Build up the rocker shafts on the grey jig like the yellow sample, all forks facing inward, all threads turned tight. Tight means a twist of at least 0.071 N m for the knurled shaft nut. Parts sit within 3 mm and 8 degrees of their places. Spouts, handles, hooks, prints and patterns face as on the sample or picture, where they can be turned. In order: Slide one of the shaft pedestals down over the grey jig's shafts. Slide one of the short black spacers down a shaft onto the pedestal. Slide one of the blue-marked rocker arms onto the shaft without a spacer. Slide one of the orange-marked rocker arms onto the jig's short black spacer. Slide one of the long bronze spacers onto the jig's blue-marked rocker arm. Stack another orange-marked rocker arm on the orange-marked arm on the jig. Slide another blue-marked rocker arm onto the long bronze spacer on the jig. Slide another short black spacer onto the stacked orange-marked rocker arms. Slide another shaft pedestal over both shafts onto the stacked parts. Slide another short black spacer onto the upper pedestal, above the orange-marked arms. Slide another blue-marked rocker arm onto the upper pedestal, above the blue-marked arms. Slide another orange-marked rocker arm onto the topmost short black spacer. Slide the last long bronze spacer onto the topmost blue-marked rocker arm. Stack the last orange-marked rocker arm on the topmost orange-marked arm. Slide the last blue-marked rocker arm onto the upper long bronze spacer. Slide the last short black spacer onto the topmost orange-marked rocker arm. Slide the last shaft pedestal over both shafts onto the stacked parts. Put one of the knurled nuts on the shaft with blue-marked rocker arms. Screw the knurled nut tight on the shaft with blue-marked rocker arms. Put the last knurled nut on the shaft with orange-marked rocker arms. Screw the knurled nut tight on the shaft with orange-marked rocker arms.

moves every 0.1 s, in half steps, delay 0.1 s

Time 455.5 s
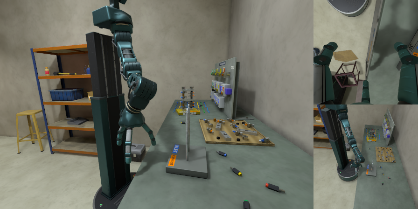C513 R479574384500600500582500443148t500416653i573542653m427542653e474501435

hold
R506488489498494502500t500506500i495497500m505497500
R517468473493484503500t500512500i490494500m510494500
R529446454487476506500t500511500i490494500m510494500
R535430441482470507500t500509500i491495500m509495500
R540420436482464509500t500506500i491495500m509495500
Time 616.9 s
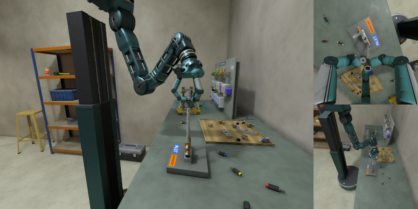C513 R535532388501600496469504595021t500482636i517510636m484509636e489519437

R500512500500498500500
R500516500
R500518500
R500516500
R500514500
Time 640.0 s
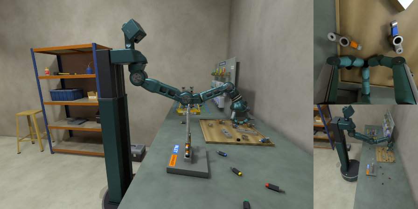C513 R631588473500600500414500551013t500486637i513507637m487507637e552546492

Rt500501498i497498498m503498497
hold
Ri498499498
hold
Rm502499499
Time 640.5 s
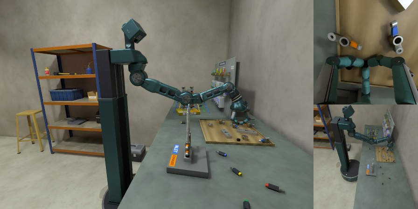C513 R631588473500600500414500551012t500486636i512507636m488507636e552546492

hold
hold
R500494500
R500486500
R499460496500502498500
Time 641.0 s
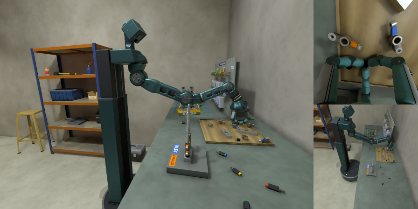C513 R631587473500600500414500551012t500486636i512507636m488507636e552545492

R495422485500504498500
R487404461501510496500
R479412437499516494500
R472426420499520494500
R468436411499522494500
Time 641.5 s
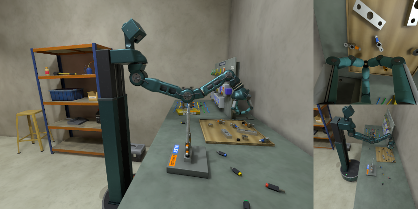C513 R627567463504600499419504558012t500486636i512507636m488507636e553540488

R464440408497524493500
R460444409497524493500
R457444411499524494500
R453444412499524496500
R448444415498524498500
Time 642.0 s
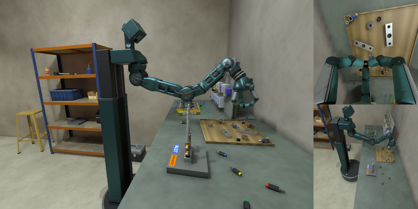C513 R617551438510599497434509575012t500486636i512507636m488507636e551536474

R446444419498524498500
R448448427500522500500
R456456441500518500500
R470470462500512500500
R486488485
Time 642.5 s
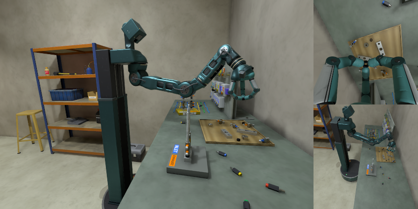C513 R604537418511599494450510586012t500486636i512507636m488507636e548527462

R498498498
hold
hold
hold
B499500500
R500500500 B490500500
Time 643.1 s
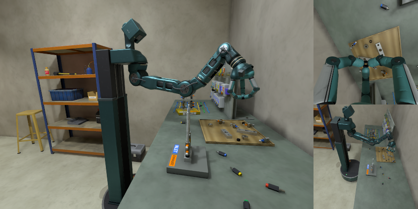C513 R603536417510599494451510587012t500486636i512507636m488507636e547526461

Ri498498498m502498498 B476500500
B464500500
B462500500
B470500500
B486500498
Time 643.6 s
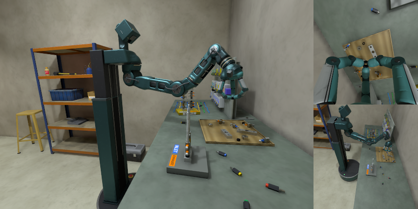C513 R590536421511599494451510587012t500486636i512507636m488507636e534526464

B498500488
B502500471
R503504494 B501500455
Ri499498499m501498499 B500500449
B500500455
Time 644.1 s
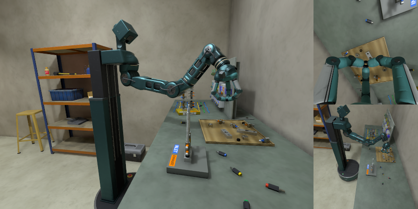C513 R580537410509599493458510590012t500486636i512507636m488507636e527526458

B500500471
hold
R509502506
hold
hold
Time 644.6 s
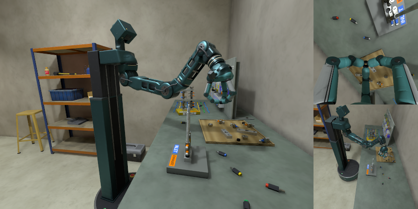C513 R570537398509599493466510594012t500486636i512507636m488507636e522526450

hold
hold
hold
Ri499498499m502498499
Ri499498499m502498499
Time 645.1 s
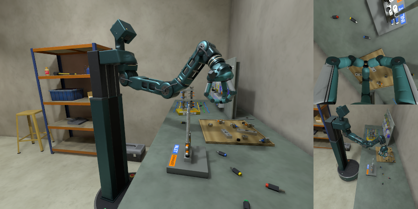C513 R570536398509599493466510594012t500486636i512507636m488507636e522526450

R498500500i499498499m502498499
R493496495500502500500i499498499m502498498
R479484484502506502500i499498499m502498498
R459470470502512502500i499498499m502498498
R439462458502518502500i499498499m501498499
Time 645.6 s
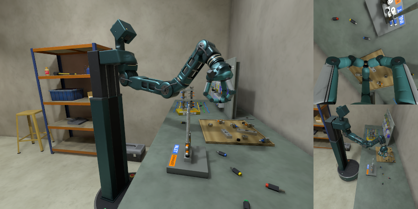C513 R568535396509599493468510594012t500486636i512507636m488507636e521525449

R426458450503522505500i499498499m501498499
R420462447505522505500i499498499m501498499
R418470448505524505500i499498499m501498499
R414484450507524505500i499498499m501498499
R419496453507522505500i499498499m502498499
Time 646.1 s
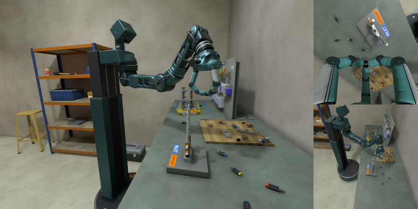C513 R548525383504600495487505599012t500486636i512507636m488507636e513515440

R432506459507518505500i499498499m502498499
R454510473506514503500i499498499m502498498
R478506488i499498499m502498498
Ri499498499m502498498
Ri499498499m501498499
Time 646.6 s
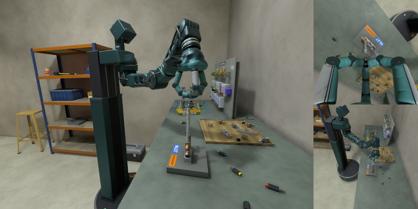C513 R532526374500600501502499600012t500486636i512507636m488507636e505512433

Ri499498499m501498499
Ri499498499m501498499
Ri499498499m501498499
Ri499498499m501498499
Ri499498499m501498499
Ri499498499m501498499
Ri499498499m501498499
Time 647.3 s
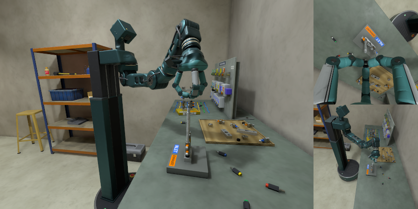C513 R532526375500600500502500600012t500486636i512507636m488507636e505512434

R498502498i499498499m501498499
R495510495i499498499m501498499
R489518494i499498499m501498499
R487524494i499498499m501498499
R489526492500500502500i499498499m501498499
R493524495i499498499m501498499
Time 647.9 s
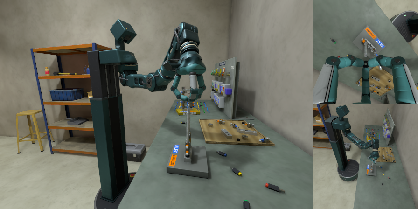C513 R530529373500600500502500600012t500486636i512507636m488507636e504515433

R496518499i499498499m501498499
Ri499498499m501498499
Ri499498499m501498499
Ri499498499m501498499
Ri499498499m501498499
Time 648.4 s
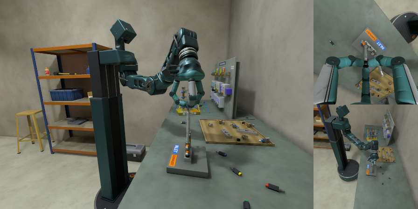C513 R529533373499600500502500600012t500486636i512507636m488507636e503518433

R500500500i499498499m501498499
Ri499498499m501498499
Ri499498499m501498499
Ri499498499m501498499
Ri499498499m501498499
Ri499498499m501498499
Ri499498499m501498499
R500504500i499498499m501498499
R500508500500500498500i499498499m501498499
R500512500i499498499m501498499
R500514500i499498499m501498499
R500518500i499498499m501498499
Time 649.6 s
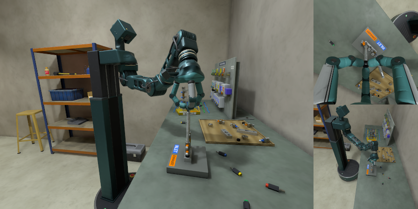C513 R529535373500600500502500600012t500486636i512507636m488507636e503520433

R500518500i499498499m501498499
R500514500i499498499m501498499
R500508500i499498499m501498499
Ri499498499m501498499
Ri499498499m501498499
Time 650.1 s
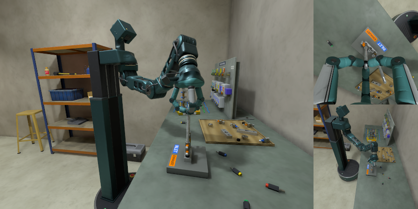C513 R529539373500600500502500600012t500486636i512507636m488507636e503523433

Ri499498499m501498499
Ri499498499m501498499
Ri499498499m501498499
Ri499498499m501498499
R500506502498500498500i499498499m501498499
R500516502495500493500i499498499m501498499
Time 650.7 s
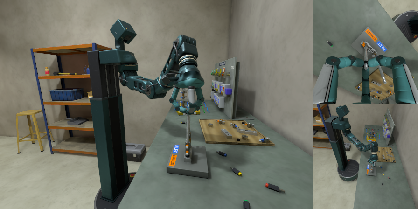C513 R529539373500600500502500600012t500486636i512507636m488507636e503523433

R498526500490500486500i499498499m501498499
R498530500486500477500i499498499m501498499
R498530502485500473500i499498499m501498499
R498528502483500470500i499498499m501498499
R498526502483500468500i499498499m501498499
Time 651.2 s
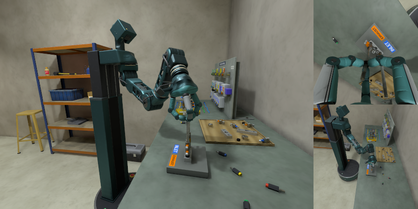C513 R530546372519598489503511599012t500486636i512507636m488507636e498538435

R498528502483500468500i499498499m502498499
R498532502485500473500i499498499m502498499
R500542502488500479500i499498499m502498499
R500550500490500486500i499498500m502498499
R500550500i499498499m502498498
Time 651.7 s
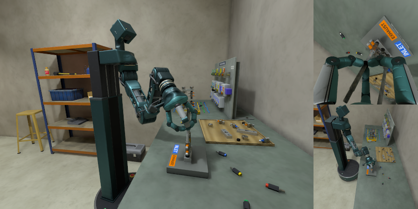C513 R530555372542588475507524597012t500486636i513507636m488507636e489558441

R500542502i499498499m501498499
R500534502i499498499m501498499
R500526500i499498499m501498499
R500518500i499498499m501498499
R500508500i499498499m501498499
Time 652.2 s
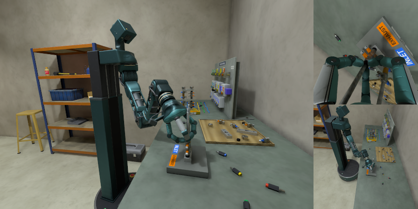C513 R530565372543587474507525597012t500486636i512507636m488507636e486565446

R500506500i499498500m501498499
Ri499498500m502498499
Ri499498500m502497499
Ri500498500m502497498
R500504500t500501500i500499500m501498499
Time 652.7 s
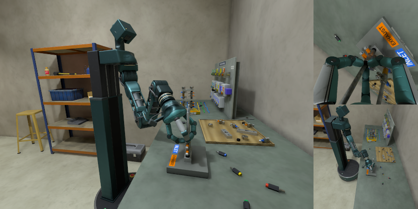C513 R530565372543587474507525596012t500486636i512507635m488507636e486566446

Rt500501500m500499500
R500502500t500499500i501500500m499500500
R500498500t500498500i502501500m498501500
Rt500497499i502501500
R502494500i503502500m497502499
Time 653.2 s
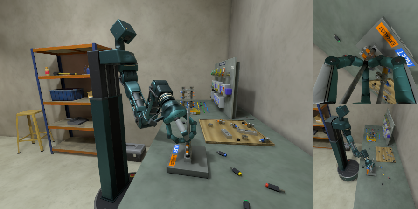C513 R530565372543587474507525597015t500484637i513508635m486508637e486566446

R500486500t500495500i504503501m495503500
R500470500
R500452500502500502500i503502501
R502430500508500512500
R502420498515500527500
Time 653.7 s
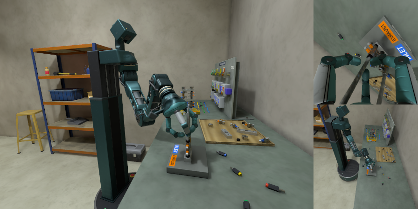C513 R530557372541588475507524597026t500479636i518510636m481511637e487562444

R505428497525500543500
R504432499531500551500
R504424499528500546500
R502418500520500534500
R500422502509500518500
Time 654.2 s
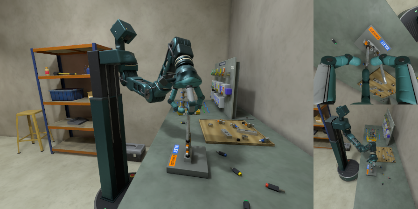C513 R530537372505600498502502600027t500478636i518511636m481511637e501528433

R498440502
R498470500
hold
R502502498
hold
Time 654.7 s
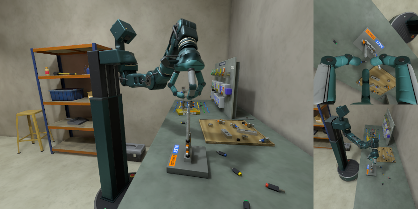C513 R529526373500600500502500600027t500478636i518511636m481511637e503512432

Rt500499501i501501501m499501501
Rt500488510i511506510m490506510
Rt500468517i529517517m471517517
Rt500452515i541524515m460523515
Rt500453506i543525506m457525506
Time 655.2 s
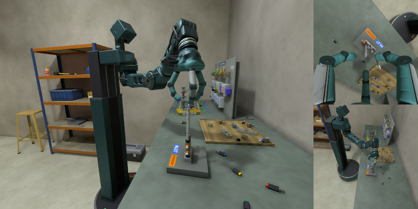C513 R529526373500600500502500600069t500457651i537521651m463521651e503512432

Rt500468499
Rm486508497
hold
hold
R514486515498498498500t500509500i497498500m502499500
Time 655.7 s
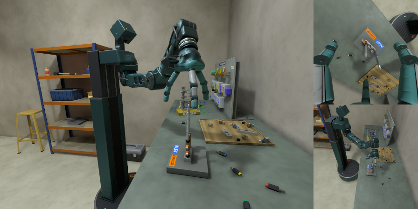C513 R529526373500600500502500600148t500416653i572542653m428542653e503512432

R531470532495496495500t500515500i492496500m507496500
R552462548491492494500t500512500i491495500m510494500
R567462557489490494500t500507499i491495499m510494499
R576470561489492492500t500504499i491495499m509495499
R575482558489492492500t500504500i491495500m510494500
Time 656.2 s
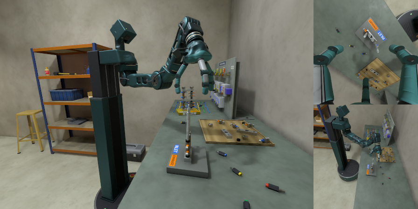C513 R542518383505600492496508600123t500431653i561535653m440535652e510512437

R564494548493492493500t500505500i490494500m511494500
R550502536497494495500t500506500i490494500m511494500
R527504519498498498500t500507500i490494500m511494500
R509502506t500508500i490494500m511494500
Rt500508500i490494500m511494500
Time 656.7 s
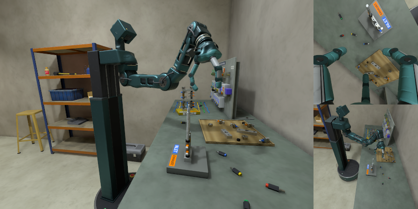C513 R555517393510599488492513599094t500440652i546527653m455526652e519515445

Rt500508500i490494500m510494500
Rt500508500i495497500m504498500
Rt500510500i496497500m504498500 B500500496
Rt500512500i496498500 B500500490
Rt500503500i495497499m505497499 B500500481
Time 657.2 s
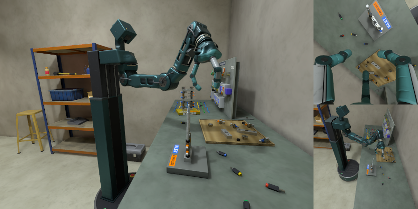C513 R554517392510599488492513599069t500454652i536521653m465520652e519515445

Rt500513497i480488494m519489494 B500500473
R496500497t500504500i499500500m500500501 B500500466
Rt500510498i492495497m508495498 B500500459
Rt500498502i509505503m491505503 B500500452
Rt500497501i507504502 B500500447
